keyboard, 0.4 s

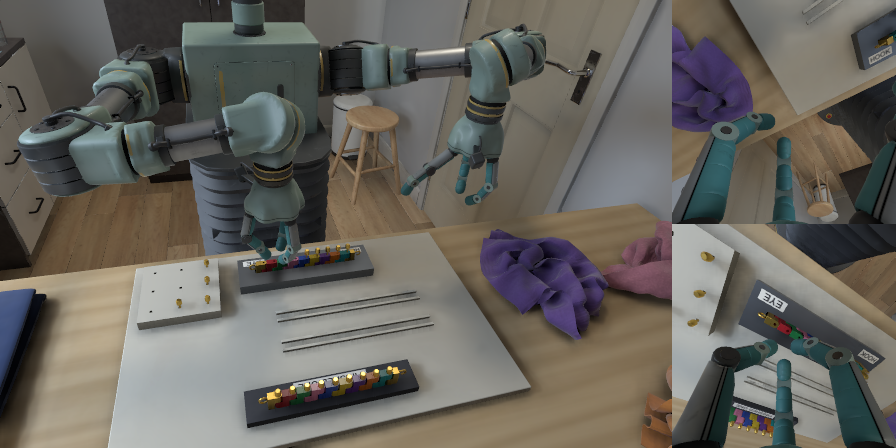R -76 496 550, 0 100 0, 97 0 25, 19, tips 0 -17 147, 15 9 147, -15 9 147. L 256 422 650, 0 100 0, -97 0 -25, 86, tips 0 111 126, 18 -10 146, -18 -10 147. Base. Camera 584, 4 62 79, 100 -6 0

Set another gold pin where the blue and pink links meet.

R> a79 s43
